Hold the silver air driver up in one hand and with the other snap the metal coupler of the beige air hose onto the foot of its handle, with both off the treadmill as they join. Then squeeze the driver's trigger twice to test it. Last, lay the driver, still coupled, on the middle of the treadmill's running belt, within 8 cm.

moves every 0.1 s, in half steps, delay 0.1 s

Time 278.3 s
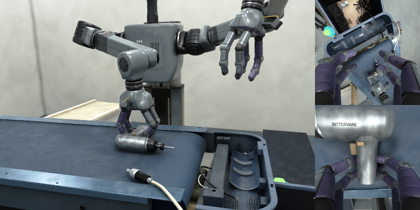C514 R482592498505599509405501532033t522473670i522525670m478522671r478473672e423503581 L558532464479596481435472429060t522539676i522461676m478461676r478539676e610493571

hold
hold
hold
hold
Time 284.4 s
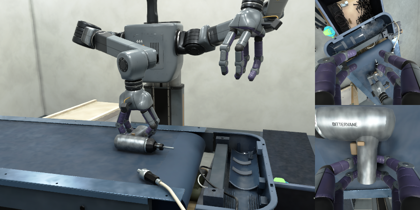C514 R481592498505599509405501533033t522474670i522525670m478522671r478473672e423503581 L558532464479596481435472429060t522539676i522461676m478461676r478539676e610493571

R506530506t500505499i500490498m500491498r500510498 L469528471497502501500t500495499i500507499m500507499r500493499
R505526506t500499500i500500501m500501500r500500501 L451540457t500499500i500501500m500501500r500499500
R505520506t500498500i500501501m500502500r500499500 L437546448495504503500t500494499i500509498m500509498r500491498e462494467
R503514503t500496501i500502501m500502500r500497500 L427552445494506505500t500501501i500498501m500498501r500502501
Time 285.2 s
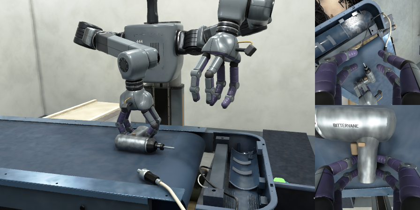C514 R482591498504599512405500532047t523466672i522532672m478533674r478463674e424504581 L534549446475594478432466435055t522537676i522463676m478463676r478537676e595494558

R498500499504502499500t499483503i500519504 L423554444490506505500
R496498499503504499500t499489502i500515503 L423554444489506507500
R496496499503504499500t500499500i500507501m500502500r500499500 L425554447489506507500
R497492497503504499500t500508499i500498500 L430554450492506506500
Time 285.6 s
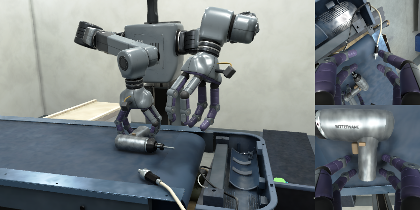C514 R482590497505599513406500534085t522445677i522550677m478542676r478457676e425504581 L517560434469591474431460440056t522537676i522462676m478462676r478538676e581500550

R497488497500504500500i500497499m500501500 L436552457492506506500
R499488497500504500500t500504499i500496499 L454544467492504506500
R500490500t500502500i500496499m500497500r500503500 L471534478492504504500
Rt500510499i500485498m500485498r500515498 L485524487
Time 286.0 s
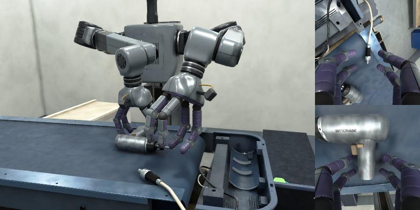C514 R481588497505599514407500536074t522453676i522547676m478543676r478457676e425503581 L504571425465589471430454445056t522537676i522462676m478462676r478538676e567509544

Rt500503500i500498500m500501500r500499500 L493516496
L496506499
Ri500505501 L498504499
hold
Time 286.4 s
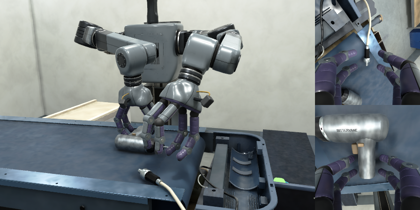C514 R481587497505599514407500536066t522457676i522542676m478542676r478458676e425503581 L503574424464588470430453447056t522537676i522462676m478462676r478538676e564511543

hold
hold
R502500501500502500500t500505500i500495500m500495500r500505500 L500504500t500491500i500509500m500509500r500491500
L496508499t500487500i500512500m500512500r500488500
Rt500505500i500495500m500495500r500505500 L493516496500498500500t500487500i500512500m500512500r500488500
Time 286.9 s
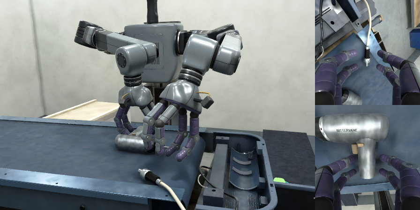C514 R482587497506599514407500537063t522459676i522541676m478541676r478459676e425503581 L503574424464588470430453447047t522532676i522466676m478467676r478533676e564512543

Rt500505500i500495500m500495500r500505500 L492520493i500512500m500512500r500488500
Rt500505500i500495500m500495500r500505500 L492524493500498500500t500494500i500505500m500505500r500495500
Rt500505500i500495500m500495500r500505500 L490526493t500496500i500505500m500505500r500494500
Rt500505500i500495500m500495500r500505500 L490530491498498499500t500495498i500505498m500505498r500495498
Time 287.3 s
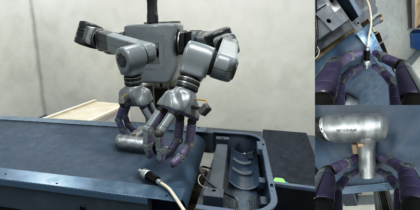C514 R482587497506599514407500537051t522465676i522535676m478536676r478465676e425503581 L501579422464588470430453445023t522521676i522478676m478478676r478522676e561514542

Rt500505500i500495500m500495500r500505500 L491530489t500490496i500515495m500515495r500485495
Rt500505500i500495500m500495500r500505500 L488532490500498500500t500500501i500501500m500501500r500499500
Rt501500500i500495500m500495500r500505500 L488530490t500503502
Ri500499500m500495500r500505500 L490524493t500505502
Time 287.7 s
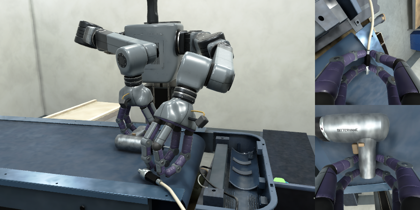C514 R482587497506599514407500537041t522469676i522530676m478529676r478471676e425503581 L499587420465588470431453445014t522517676i522484675m478484675r478516675e552521542

Rm500495500r500505500 L491514495r500503501
Rm500495500r500499500 L495508496
Rt500508498i500489497m500491497r500510497 L498506499
Rt500524492i500467487m500469487r500532487 L498504506501500498500
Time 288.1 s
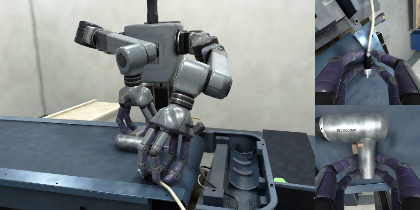C514 R482587497506599514407500537042t523468676i522530676m478526676r478471676e425503581 L498589419465588469431453445018t522519676i522482676m478481676r478519676e548523542

Rt499537483i500450473m500452472r500550472 L498502512503500497500
Rt499541480i500445467m500447467r500555467 L499502523506502494500
Rt500539480 L498502533509502490500
Rr500552469 L496504539512502487500
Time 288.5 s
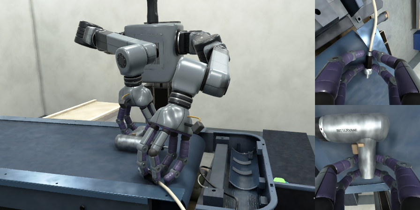C514 R482587497506599514407500537037t522472675i522527675m478524675r478475675e425503581 L497589422467590472430457444018t522519676i522482676m478481676r478521676e551521542

L496504541516502484500r500497500
L493506542517504485500
L496508539517502485500r500496499
L499508531514502488500t500499499r500495499
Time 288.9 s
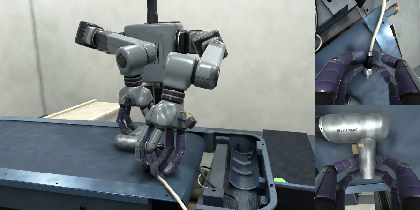C514 R482587497506599514407500537037t523472675i522527675m478524675r478475675e425504581 L497589430476595482425470441019t522520676i522482676m478481676r478521676e551517542

L497508522511502491500t500498499r500495499
L500506515506502494500r500495499
L499506510504502495500m500501500r500495499
L501502504503500497500
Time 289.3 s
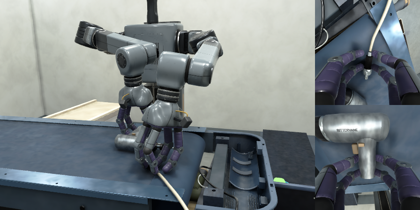C514 R482587497506599514407500537037t523472675i522528675m478524675r478475675e425504581 L497590434481597488423478440018t522519676i522482676m478480676r478520676e547517541

Lr500495499
Lt500498500r500495499
Lm500503500
Lr500495499
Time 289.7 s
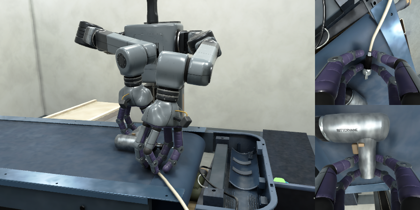C514 R482587497506599514407500537037t523472675i522528675m478524675r478475675e425504581 L497589435482598489423479439018t522518676i522482676m478480676r478519676e545518542

R497496501 Lt500499500i500503500m500502499r500497499
R494478505 Lt500501500i500504500m500501499r500499499
R491456508498498499500e483470507 Li500504500r500499500
R486440510497480497500e475462511 Li500504500r500499500
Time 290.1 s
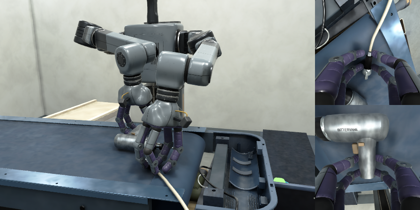C514 R481585498505599515407500537037t523472675i522528676m478524675r478475675e424503581 L497590434482598489423479439016t522519676i522484676m478480676r478520676e545518542

R481436513495460496500 L501502504i500504500m500501500
R481438513494446494500 Li500504500r500499500
R484452512494438492500 Li500505500
R484462510496436492500e479490508 Li500505500
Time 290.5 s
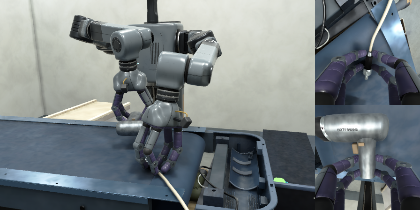C514 R477574500505599516400504505037t523472675i522528675m478524675r478475675e420497583 L497590435482598489423479439012t522520676i522489676m478480676r478521676e545518542

R484470510499436491500e486492506 Li500505500
R485472508499436491500e486494506 Lt500492497i500509495m500512495r500487495
R487474508499434491500e486498504 Lt500477489i500529482m500533484r500466483
R487478508499434491500e487502502 Lt500464480i500544466m500549469r500450468
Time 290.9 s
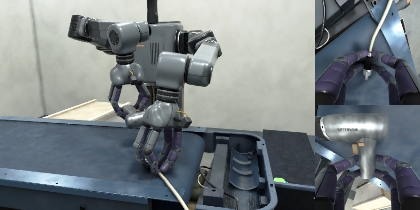C514 R474569502501598519410510458037t523472675i522528675m478524675r478475675e417497583 L497590435482598489423479439006t522519675i522494675m478481675r478519676e545518542

R489480509501436492500e491500503 L499498504t500463478i500545465m500552465r500447464
R489482509503436490500e495496503 L503492505i500546463
R489484509505436491500e497498501 L505482506t500471482m500547467
R489484509504436493500e496502501 L508470509
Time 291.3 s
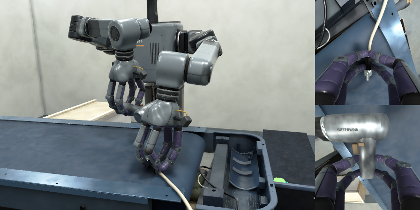C514 R471566504496597522441515420037t523472675i522528675m478524675r478475675e418497583 L497589435482598489423479440000t522510672i522494674m478487674r478519675e546517541

R491484510504436493500e496502501 L508464513
R490484512506436494500e495502503 L510462516500498500500
R491486510506436494500e497500501 L509466518503496499500e524468503
R491488510508434494500e497498501 L509468518503494497500
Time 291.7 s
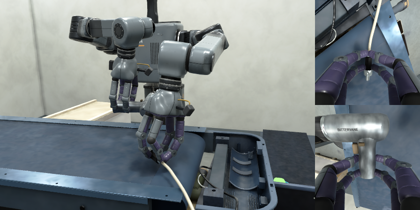C514 R468564506487596523486521403037t523472675i522528675m478524675r478475675e418498583 L499582437482598489424480439000t522510672i522494674m478487674r478519675e552511542

R489488509508434496500e496494501 L509470519503492497500
R491490510509436497500e492498504 L507474523503492497500
R491490510509436499500e493496502 L509474526506492495500
R493490510508436501500e490492505 L510474528506490495500
